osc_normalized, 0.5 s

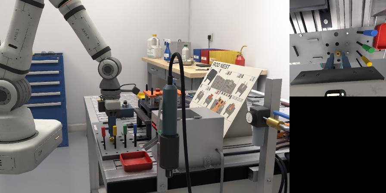R 418 8 851, 0 1 -100, 34 -94 0, 24. Camera 627 -976 1190, -9 97 -21, 100 9 -1

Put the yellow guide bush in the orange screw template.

[-0.002, -0.005, -0.034, 0.000, 0.000, 0.000, 0.56]
